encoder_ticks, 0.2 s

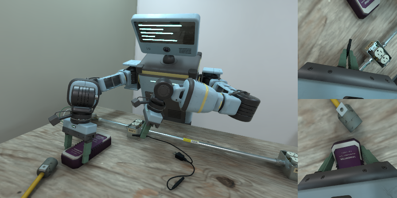R joints 107 20 -71 64 -115 92 47, 674 -164 24, 20 -3 -98, -11 -99 0, 78. L joints 113 24 -79 98 -90 82 14, 501 15 65, 3 -31 -95, -86 -49 13, 8. Torso joints 401. Base. Camera 1044 216 379, -91 -31 -27, -34 94 7
3264,2270,1244,2771,745,3093,2578,78,3329,2323,1150,3166,1030,2982,2208,8,401,0,0,2048

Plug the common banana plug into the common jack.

3264,2269,1244,2768,746,3093,2577,68,3320,2272,1147,3163,993,2949,2422,0,401,0,0,2048
